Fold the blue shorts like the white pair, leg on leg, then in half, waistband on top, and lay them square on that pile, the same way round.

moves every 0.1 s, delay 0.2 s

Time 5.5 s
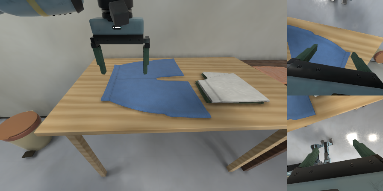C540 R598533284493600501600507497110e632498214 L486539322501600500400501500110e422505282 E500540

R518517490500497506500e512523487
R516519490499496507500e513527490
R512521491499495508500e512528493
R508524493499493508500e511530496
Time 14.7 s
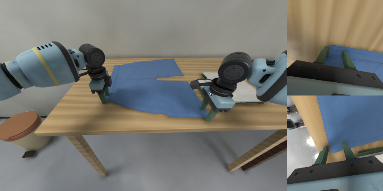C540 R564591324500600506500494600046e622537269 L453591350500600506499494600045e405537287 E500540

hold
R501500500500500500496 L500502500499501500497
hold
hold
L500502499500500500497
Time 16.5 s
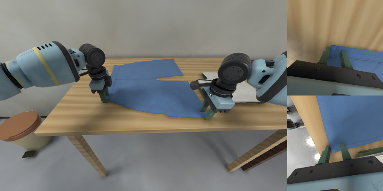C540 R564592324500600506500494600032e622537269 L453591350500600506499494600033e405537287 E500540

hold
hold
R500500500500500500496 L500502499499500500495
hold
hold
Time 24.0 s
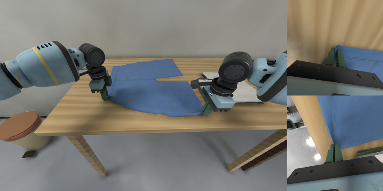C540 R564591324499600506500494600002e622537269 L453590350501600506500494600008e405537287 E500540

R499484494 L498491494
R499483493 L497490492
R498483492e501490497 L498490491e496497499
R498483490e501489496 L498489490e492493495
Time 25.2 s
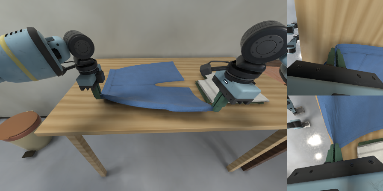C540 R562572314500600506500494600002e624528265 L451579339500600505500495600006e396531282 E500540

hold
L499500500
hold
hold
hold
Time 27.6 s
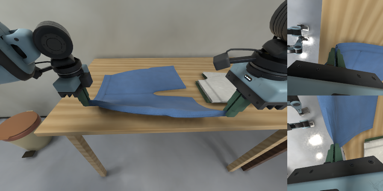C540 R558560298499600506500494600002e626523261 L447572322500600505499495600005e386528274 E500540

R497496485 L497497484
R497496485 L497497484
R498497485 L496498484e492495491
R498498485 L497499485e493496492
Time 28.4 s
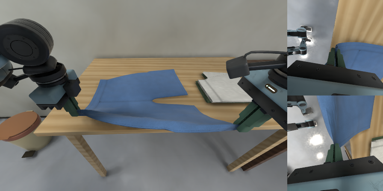C540 R555557285499600506500494600002e627521258 L444570307500600505499495600005e379527267 E500540

R498500488 L498500488
R498500490 L498500490
R499499491 L498499491
R499499494
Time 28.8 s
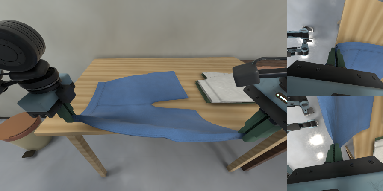C540 R554557279499600506500494600002e628519257 L444570302500600505499495600005e376527265 E500540

R500500498 L499500498
hold
hold
hold
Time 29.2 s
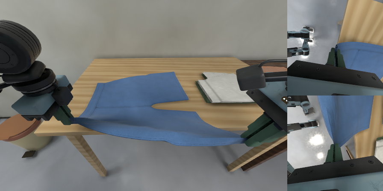C540 R554557277499600505500495600002e628519256 L443570300500600505499495600005e375527263 E500540

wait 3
R500495504 L500499501
R499490508 L500497502
R499487512499500499500 L499497503
R500486514 L499497504499500500500
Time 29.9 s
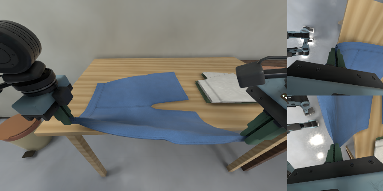C540 R554555279499600505500495600002e627519257 L443569300500600505499495600005e375527263 E500540

R500485515499500500500 L499496504
R500484517 L499496504499500501500
R499484519 L499496504499500501500
R499485520499500500500e490492507 L499495504499500500500
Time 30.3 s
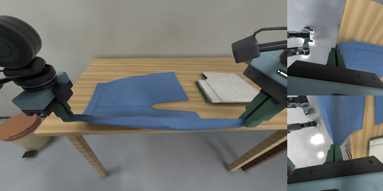C540 R554549285500600503500497600002e625517259 L443568302500600504499496600005e376527264 E500540

R499486520e490491506 L499495504
R499487520 L499496505499500500500
R499488521499500500500 L499496505
R499490521 L499496504499500500500
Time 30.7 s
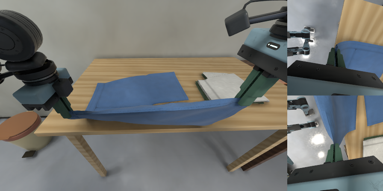C540 R553543294500600502500498600002e621514262 L442566304500600503499497600005e377526265 E500540

R499491519 L499496503
R499492518500500500500 L499496503499500500500
R499494516 L499496503
R499496513499500499500 L499498503
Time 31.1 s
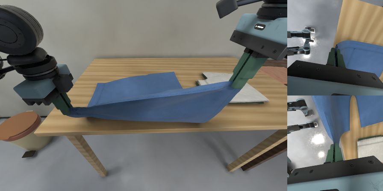C540 R553538303499600501500499600002e616512266 L442564305500600501499499600005e378526266 E500540

R500498507
R500499502500500500500
L500499500
hold
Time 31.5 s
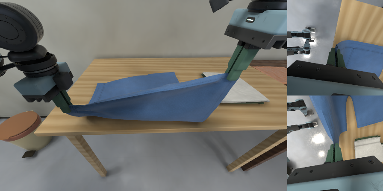C540 R553537307500600500500500600002e613512269 L442564306500600501499499600005e378525266 E500540

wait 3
B501500500
B507500500
B519501500
L500501502499500500500 B532502500
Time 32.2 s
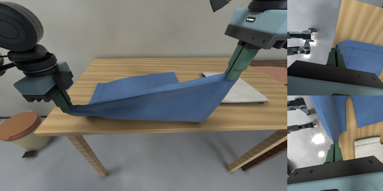C540 R552537307500600500500500600002e613512269 L442563306500600501499499600005e378525266 E500540

B544502500
B553502500
B559502499
B561502499
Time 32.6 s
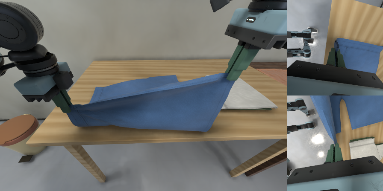C540 R552537307500600500500500600002e613512269 L442563306500600500499500600005e378526267 E500540

R500500500 B561503500
B556503500
B550502500
B539501500
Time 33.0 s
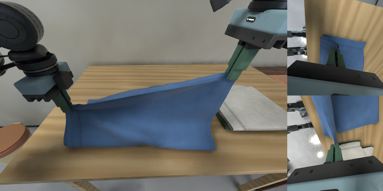C540 R552537307500600500500500600002e613512268 L442563306500600500499500600005e378525266 E500540

B527501500
B514501499
hold
hold
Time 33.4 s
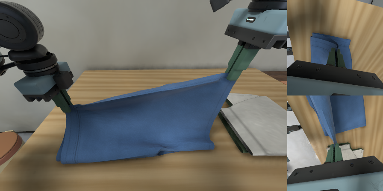C540 R552537307500600500500500600002e612512269 L442564306500600500499500600005e378525267 E500540

hold
hold
hold
hold
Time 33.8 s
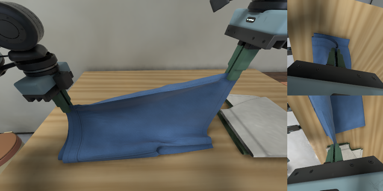C540 R552537307500600500500500600002e613512269 L442563306500600500499500600005e378525267 E500540

hold
hold
hold
E500510
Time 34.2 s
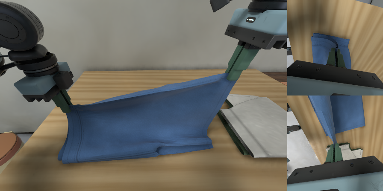C540 R552537307500600500500500600002e613512269 L442563306500600500499500600005e378525266 E500540

E500533
E500558
E500569
E500558
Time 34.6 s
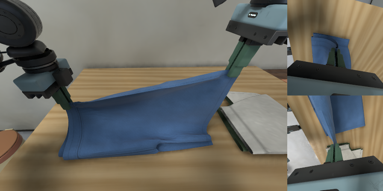C543 R552536308500600500500500600002e613511269 L442562307500600500499500600005e378524267 E500542

hold
hold
hold
hold
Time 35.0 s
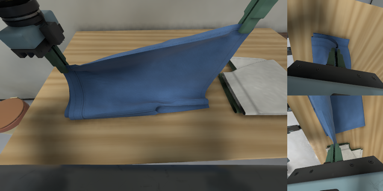C557 R552531311500600500499500600002e613506272 L442557310500600500499500600005e378519270 E500557

hold
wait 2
R500504504 L500502501499500500500
R500508507499500500500 L500504501498500500500
R499510510498500500500 L500505502497500500500
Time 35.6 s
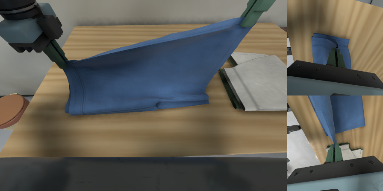C558 R552530311500600500499500600002e613505273 L442557310500600500499500600005e378519270 E500558

R499511511498500500500 L500506502497500500500
R499512512498500500500 L500507502497500500500
R499513513498500500500 L500507502497500500500
R499514514498500500500 L500507502497500500500
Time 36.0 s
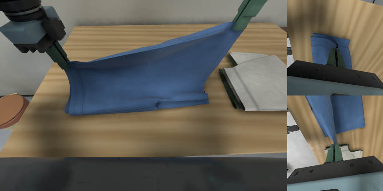C558 R552535315500600498499502600002e611507275 L442559311500600496499504600005e379520271 E500558

R499516515498500500500 L499507502496500500500
R499517515498500500500 L499507502496500500500
R499517516498500500500 L500508503496500500500
R498517516498500500500e491504508 L500509503496500500500
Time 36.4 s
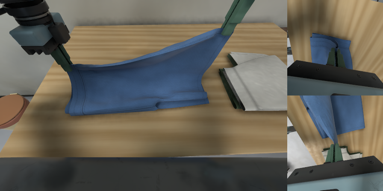C558 R552541321500600494499506600002e609511278 L442562312500600491499509600005e380522272 E500558

R498518517497500500500 L499509503496500500500
R499519517497500500500 L499509502496500500500
R499520517497500500500 L500509503495500500500
R499520517498500500500 L500508503495500500500
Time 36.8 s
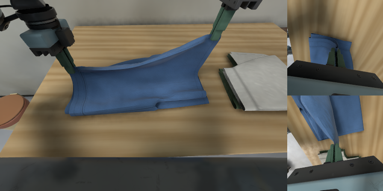C558 R551549328500600490499510600002e605514282 L441566313500599485499515599005e382524274 E500558

R498519517498500500500 L500509503496500500500
R498519517497500500500 L500509503496500500500
R498519517497500500500 L500508503495500500500
R499519516498500500500 L500508503495500500500
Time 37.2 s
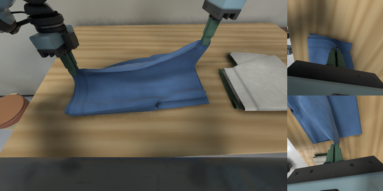C558 R550558336500599486499514599002e600518286 L441570314501598478499522598005e383526276 E500558

R499519516498500500500 L499508502496500500500
R499518515498500500500 L499508502497500500500
R499517514498500500500 L500508503496500500500
R499516514498500500500 L500507503496500500500
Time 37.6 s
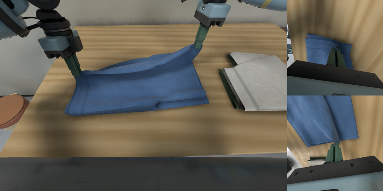C558 R550566343500598482499518598002e594523290 L441574315501596472499528596005e385528278 E500558

R499516513498500499500e482506507 L500506502497500500500
R499515512498500499500e482504506 L500506502497500500500e505499503
R499513511 L500506502497500500500
R499512510499500500500 L500504502497500500500
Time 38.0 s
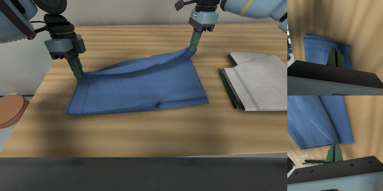C558 R549574349500598478499522598002e586526293 L441577317501594467499533594005e387530280 E500558

R499510508 L499504501
R499505504499500500500 L499503500499500500500
L500501500
R500500500
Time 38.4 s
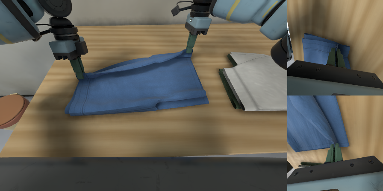C558 R549579353500597477499523597002e579529295 L441579318501593463499537593005e389530281 E500558

hold
hold
L500500499
R500500501501500500516 L500500500501500500514
R500500503502500500500 L500500503503500500500
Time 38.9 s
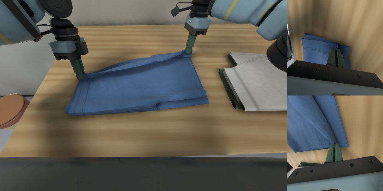C558 R549579353500597476499524597002e579529295 L441579318501593463499537593005e389530281 E500558

R500500504503500500517 L500500505504500500520
R500500505503499500500 L500500505504500500500
R500499505503500500506 L500499505504500500506
R500499505504500500500 L500499505505500500500
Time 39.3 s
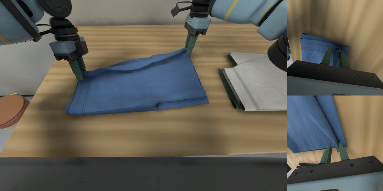C558 R548579355500598479499521598025e579529295 L441579319501594466499534594025e389530281 E500558

R500499505504500500506 L500500505505500500507
R500500505503500500500 L500500506505500500500
R500500506503500500507 L500499506504500500506
R500500505503500500500 L500499505504500500500
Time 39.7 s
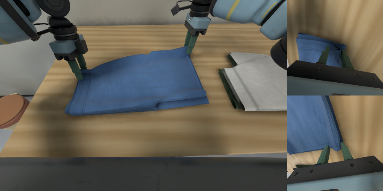C558 R548579357500599484499516599037e580529295 L441579321500596473499527596038e388530281 E500558

R500499505504500500506 L500499505505500500506
R501499505504500500500 L500500505505500500500
R500499504503500500500 L500500504504500500500
hold
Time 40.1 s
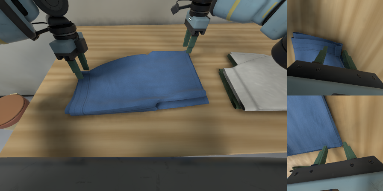C558 R548579359500599489499511599050e581529295 L441579323500598479499521598050e387529280 E500558

hold
hold
R500498499500501500500 L500501501504500500500
R499497498501502500500 L500502502509500500500
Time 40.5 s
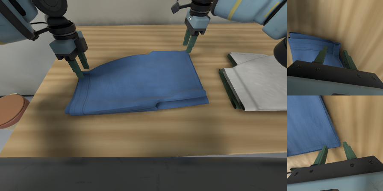C558 R548579360500600492499508600050e581528295 L441579324500599483499517599050e387529280 E500558

R497495497501503500500 L500502502511500500500
R497494496501503500500 L501502502511500500500
R497493496502503500500 L500503503510500500500
R497493496502504500500 L500503503509500500500
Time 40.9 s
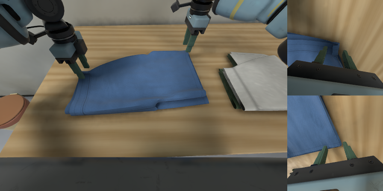C558 R548577359500600493502507600050e582528295 L441580325500600496499504600050e384529277 E500558

R496493496502504500500 L500502506506500500500e497497497
R496493496502504500500 L500501509503500500500
R497492496502504500500 L501500511
R497492496502504500500e505491497 L500500511
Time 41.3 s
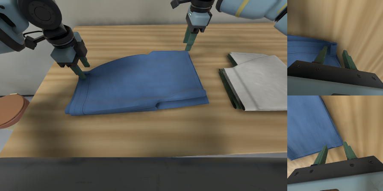C558 R546574357500600496508504600050e585526293 L441580327500600507499493600050e381529275 E500558

R497493496501503500500 L500500510
R497494496501503500500 L500501510501500500500
R498496497501503500500 L500501511
R498496498501502500500 L500500510
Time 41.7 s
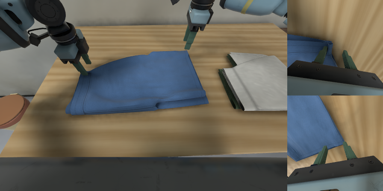C558 R545571356500600499513501599050e587524293 L441581332500600508499492600050e383529277 E500558

R499497499 L500500506
R499499499500501500500
R500500500
R500500500
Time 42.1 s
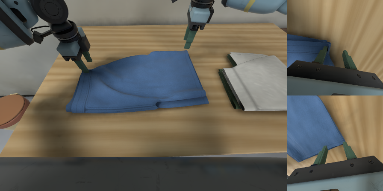C558 R544570355500600500516500599050e588523292 L441581335500600508499492600050e385529278 E500558

hold
R499500499
R499500495500502500500 L500496501500501500500
R499499490500505500500 L500493501
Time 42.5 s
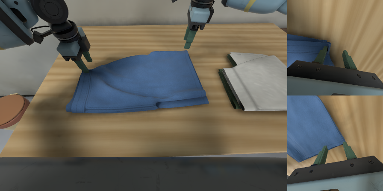C558 R544570355500600500516500599050e588523292 L441581335500600508499492600050e385529278 E500558

R499499487500506500500 L501491501500502500500
R499499486500507500500 L501491501499502500500
R498499485500508500500 L501492502
R497498483500508500500 L501492502499502500500
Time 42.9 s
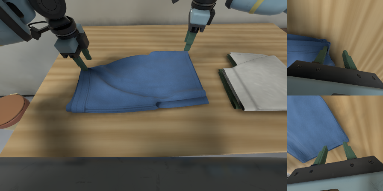C558 R544569350500600500523500597050e592522291 L441578336500600508501492600050e385528279 E500558

R496498482500508500500 L502493501499504501500
R496499481500509500500 L504495501500507501500
R495499481499510500500e509496494 L505496502500509500500
R495499481499511500500e507494495 L506495502500509500503
